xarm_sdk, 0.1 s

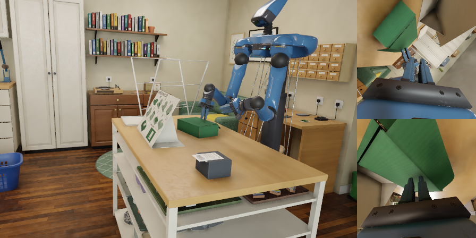R 553 87 928, 38 44 -81, -92 26 -28, 14. L 531 286 1020, 43 -85 -31, 57 -1 82, 16. Base. Camera 1389 1654 1309, -38 -90 -22, -93 38 5
right.set_servo_cartesian([552.6, 87.0, 928.2, -160.9, 30.5, -96.0])
right.set_gripper_position(126)
left.set_servo_cartesian([531.3, 286.4, 1019.8, 110.5, 28.8, 37.1])
left.set_gripper_position(142)
base.move(0.0, 0.0, 0.0)

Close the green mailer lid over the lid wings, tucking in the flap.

right.set_servo_cartesian([552.1, 86.4, 918.9, -160.9, 30.4, -96.0])
left.set_servo_cartesian([531.5, 286.4, 1019.5, 110.5, 28.8, 37.1])
base.move(0.1, 0.0, 0.0)
